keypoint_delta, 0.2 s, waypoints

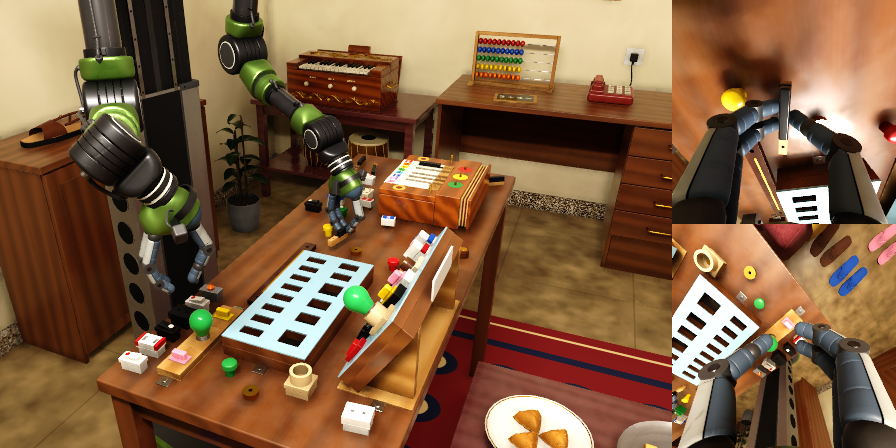R -246 491 782, 0 100 0, -87 0 -49, 24, tips 0 -21 145, 12 20 147, -12 20 147. L 23 663 1292, 0 100 0, 77 0 -64, 6, tips 0 12 144, 12 -12 146, -12 -11 146. Base. Camera 1511, 0 45 89, 100 0 0

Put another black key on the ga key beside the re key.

R500500500503500502496500498t500500500i500500500m500500500 L513450515496500506503500495t500491496i500507497m500507497 B500500500
